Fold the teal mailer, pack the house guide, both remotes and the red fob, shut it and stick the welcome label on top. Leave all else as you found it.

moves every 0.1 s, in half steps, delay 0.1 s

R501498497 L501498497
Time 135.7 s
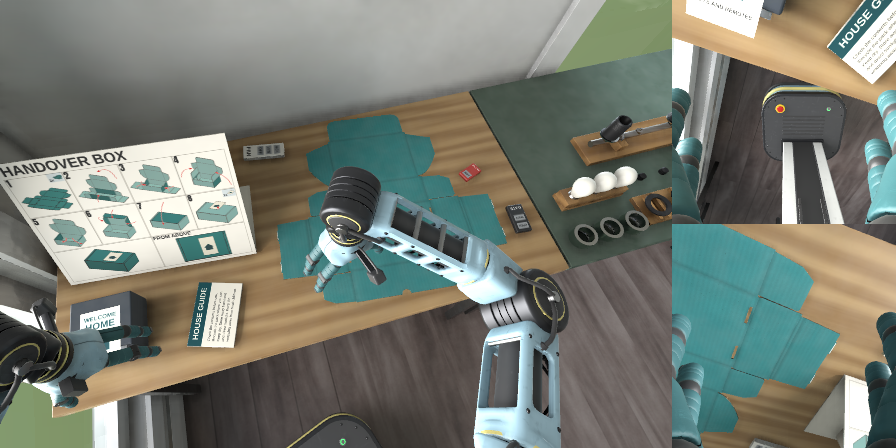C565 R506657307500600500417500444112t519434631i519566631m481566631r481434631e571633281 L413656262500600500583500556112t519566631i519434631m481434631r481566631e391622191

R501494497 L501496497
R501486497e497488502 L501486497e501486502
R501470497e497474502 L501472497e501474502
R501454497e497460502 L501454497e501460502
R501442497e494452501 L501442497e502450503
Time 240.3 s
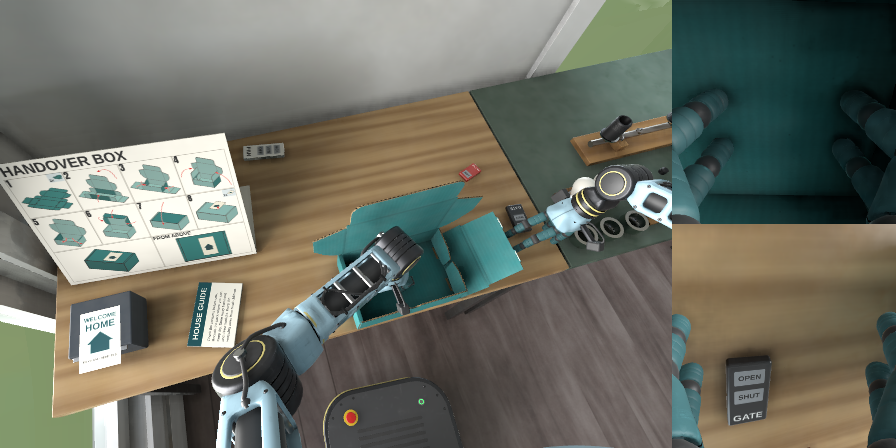C565 R618694335471595490409469471112t518434631i519566631m481566631r481434631e657606277 L529703308500600500405500470069t518543631i519457631m481456631r481542631e477629255

R455504488502500492500m500488500 Lm500500501r500498501
R451502485t500510499i500490499m500489499r500510499
R451492485499500506500t500510500i500489500m500489500r500510500
R454478486494500520500t500511500i500489500m500488500r500511500 Li500493501
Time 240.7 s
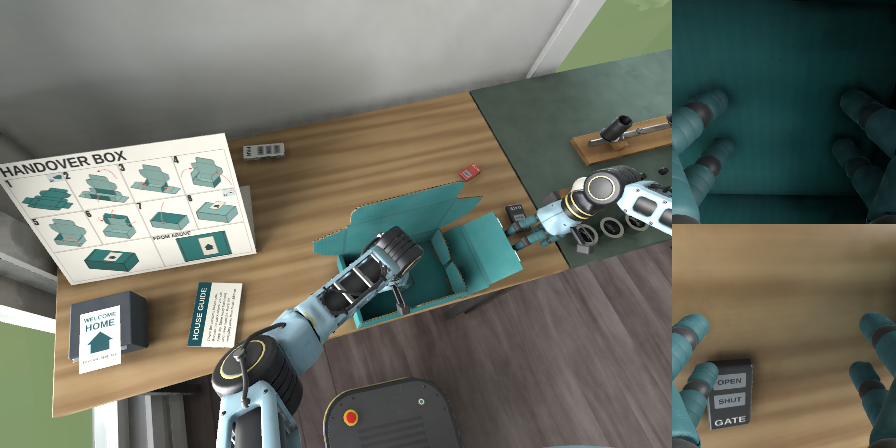C565 R613694334474596491408472471091t518446631i519554631m481553631r481446631e656606278 L529703308500600500405500470069t518543631i519457631m481457631r481543631e477629255

R448464485490500534500t500511500i500488500m500488500r500512500 Li500494500
R443454483487500541500t500504500i500491500m500495500r500510500
R435454479487500543500t500504500i500496500m500495500r500504500 Lm500501500
R433458475488502542500t500501500m500499500
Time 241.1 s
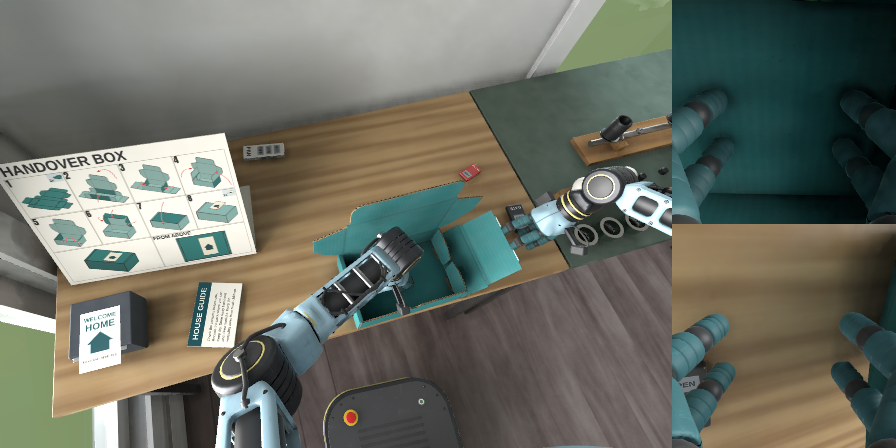C565 R604690331461591488413459472066t518459631i519541631m481540631r481459631e657606277 L529703308500600500405500470070t518543631i519457631m481457631r481543631e477629255

R431464472491502536500t500509499i500488499m500487499r500511499e508500490
R431468472496504528500t500502500i500498500m500499500r500502500
R431472472497504523500t500510499i500484498m500485498r500516498
R433478471499504517500t500498500i500504500m500504500r500497500 Lt500499501
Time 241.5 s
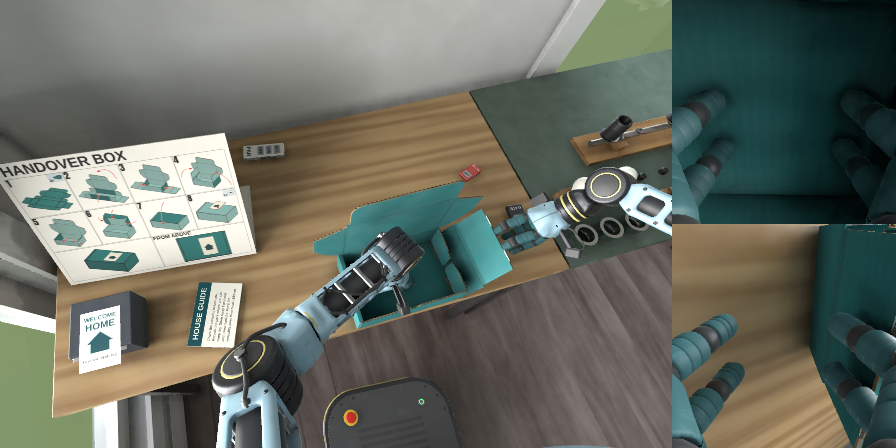C565 R595684327445582484422442476056t518463631i519535631m481535631r481464631e658607275 L529703308500600500405500470071t518543631i519456631m481457631r481543631e477629255

R431482472498502515500m500505500
R431488472498502513500 Li500496501
R426496475497500514500i500506500 Lr500498500
R422506475497500514500
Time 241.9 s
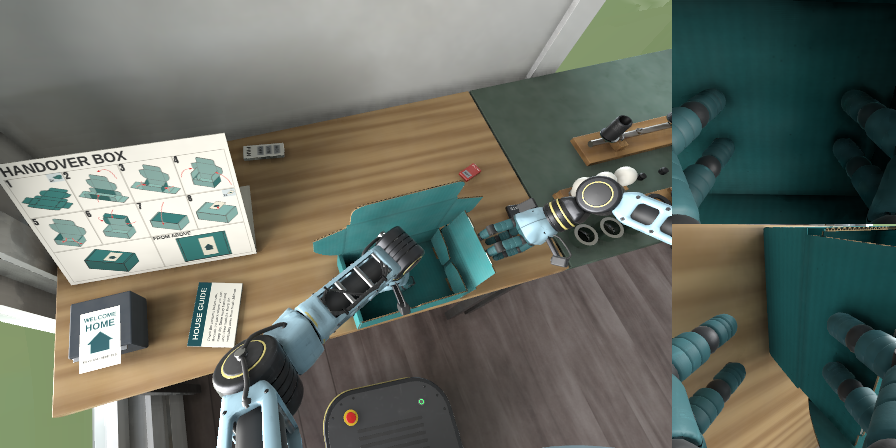C565 R583680322436575485428434478057t518463631i519535631m481536631r481464631e658608274 L529703308500600500405500470071t518543631i519456631m481457631r481543631e477629255

R425514478497500511500i500504500 Lt500498500i500497500
R434520480
R442522482
R451522485i500505500
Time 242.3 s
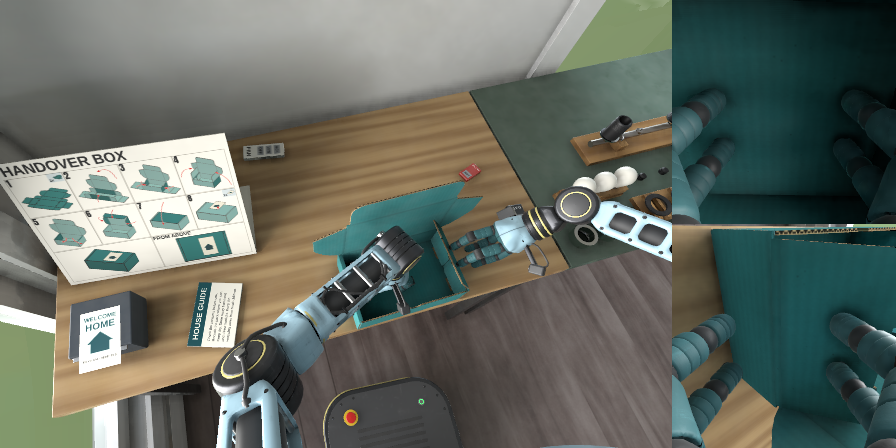C565 R571681318431571483432430479058t518462631i519536631m481538631r481462631e655612275 L529703308500600500405500470071t519544631i519456631m481457631r481543631e477629255

R465518489 Lm500500501
hold
R492506498i500502501 Li500498501
hold
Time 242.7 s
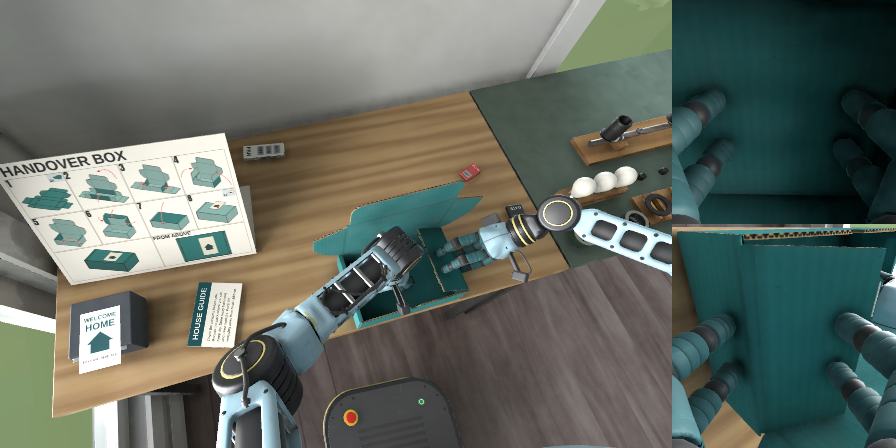C565 R565684317431570483433429479061t518462631i519540631m481538631r481462631e652614276 L529703308500600500405500470071t519543631i519456631m481457631r481543631e477629255

hold
R492512498504500483500i500496500m500495500e493490516 Lt500497501i500498500r500497501
R489522497507500470500e485486526
R487528498512498458500m500495500 Li500499500
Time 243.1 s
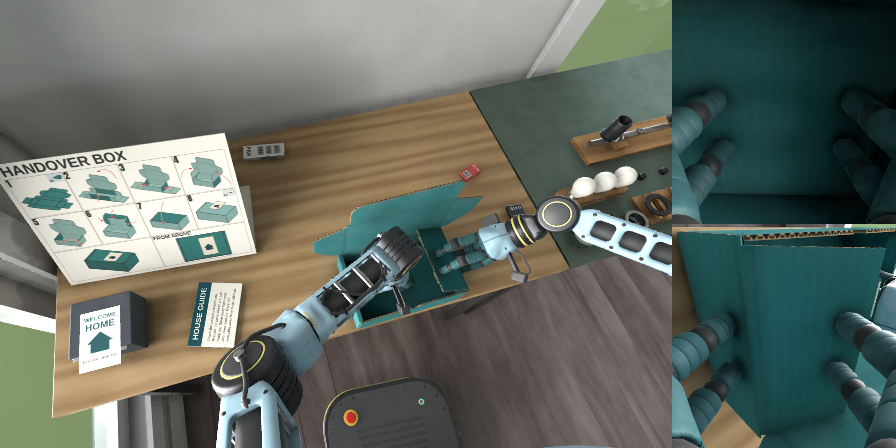C565 R565684316432572484432430478063t518462631i519541631m481537631r481462631e652614276 L529703308500600500405500470071t519544631i519456631m481457631r481543631e477629255

R488532500512498455500i500495500m500495500 Lm500499500
R489534502514498454500i500495500 Lt500497500
R493534504515500451500i500495500m500495500
R496534505515500451500t500505499i500493499m500493499r500508499
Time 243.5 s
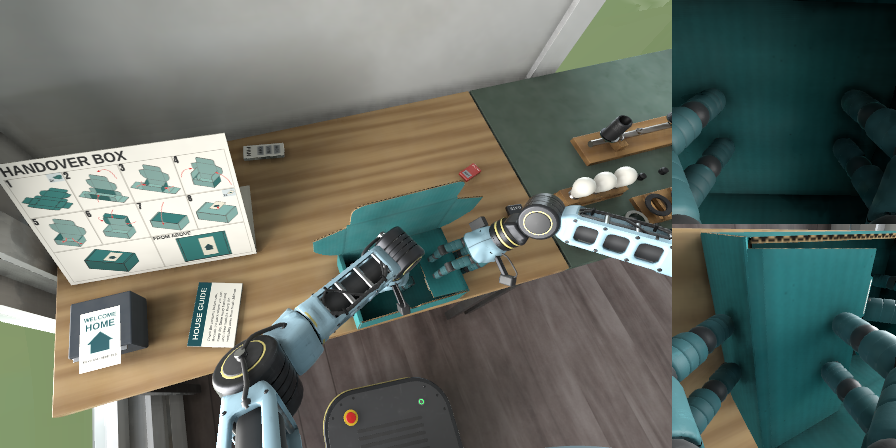C565 R564689316450586488418449474060t518462631i519537631m481534631r481462631e648612281 L529703308500600500405500470071t519543631i519456631m481457631r481543631e477629255

R498534504515500451500t500506500i500492499m500492499r500510499
R498534504515500451500t500507500i500492499m500492499r500510499 Li500501500
R499534506515500451500t500506500i500493499m500492499r500508499
R499528506514500454500
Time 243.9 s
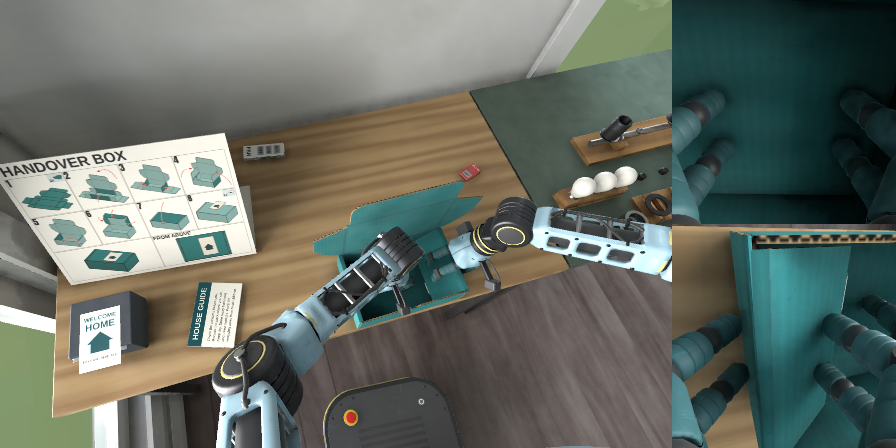C565 R564695316474597495408474471046t518467631i519530630m481527630r481469630e640613286 L529703308500600500405500470071t519543631i519455631m481457631r481543631e477629255

R501520506511500460500r500504500 Lm500500501
R503512505r500503500 Li500502501
R506506506503500489500t500506499i500492499m500491499r500509499
R509500506496500505500t500507499
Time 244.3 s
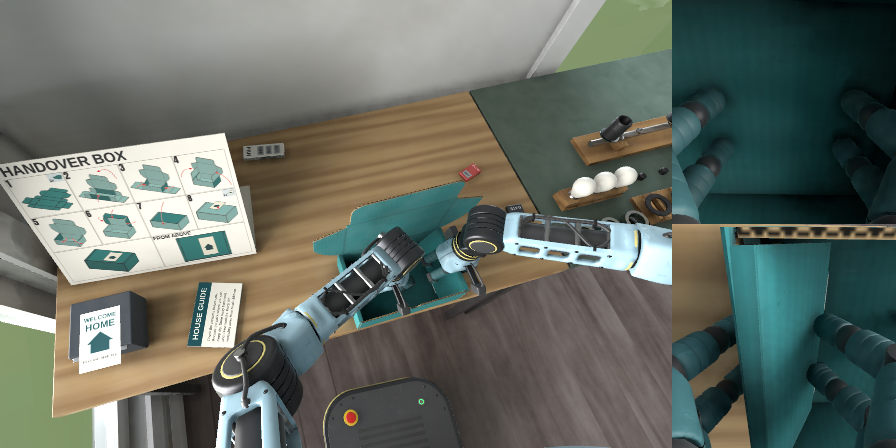C565 R564698317496600501405497470039t518471631i519526630m481523629r481473630e632614290 L529703308500600501405500470071t519543631i519456631m481457631r481543631e477629255

R512498509493500516500t500506499i500492499m500491499r500508499 Li500503501
R514494508491500524500t500506499i500492498m500490498r500510498 Lr500498500
R514492508491500527500t500506499i500491498m500489497r500510498
R510494505492500521500t500507499i500490498m500488497r500511497
